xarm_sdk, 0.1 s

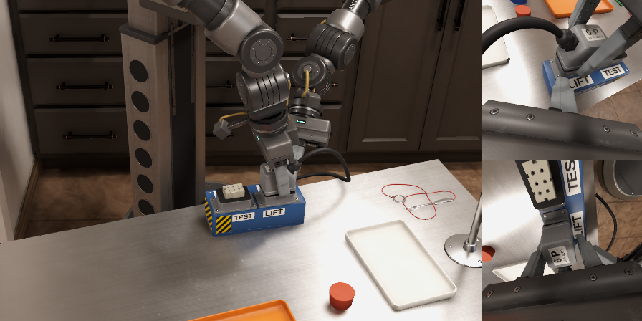R 478 -388 98, 13 15 -98, -76 65 0, 50. L 475 -338 70, 27 -75 -61, -94 -34 0, 0. Camera 1021 -1336 927, -45 67 -59, 82 57 3
right.set_servo_cartesian([478.2, -387.9, 97.8, -179.8, 11.4, -130.5])
right.set_gripper_position(387)
left.set_servo_cartesian([474.6, -337.5, 70.0, 179.6, -52.6, -69.7])
left.set_gripper_position(0)

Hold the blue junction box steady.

right.set_servo_cartesian([475.4, -395.8, 94.6, -180.0, 12.4, -130.5])
left.set_servo_cartesian([476.2, -336.2, 50.5, 179.9, -50.0, -70.1])
